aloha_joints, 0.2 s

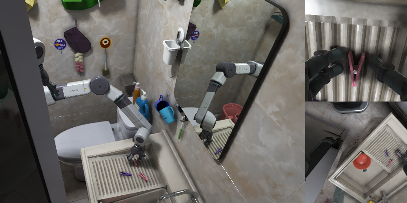R joints 160 5 -81 71 149 -115 -4, 334 63 652, 0 0 -100, 0 100 0, 126, tips 0 -75 146, 12 74 147, -12 74 147. L joints -61 140 17 67 -38 54 41, 601 433 6, -9 -5 -99, 69 72 -10, 33, tips 0 26 146, 12 -25 147, -12 -25 147. Torso joints 223. Camera 965 -462 1348, -25 72 -65, 90 42 12
[-1.061, 2.440, 0.297, 1.175, -0.661, 0.938, 0.712, 0.26, 0.000, 0.026, 0.146, 0.012, -0.025, 0.147, -0.012, -0.025, 0.147, 2.787, 0.092, -1.415, 1.243, 2.596, -2.010, -0.076, 1.00, 0.000, -0.075, 0.146, 0.012, 0.074, 0.147, -0.012, 0.074, 0.147, 0.223]

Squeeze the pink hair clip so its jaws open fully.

[-1.061, 2.442, 0.297, 1.176, -0.661, 0.937, 0.714, 0.26, 0.000, 0.026, 0.145, 0.012, -0.024, 0.147, -0.012, -0.024, 0.147, 2.787, 0.092, -1.415, 1.243, 2.596, -2.010, -0.077, 1.00, 0.000, -0.075, 0.146, 0.012, 0.074, 0.147, -0.012, 0.074, 0.147, 0.223]
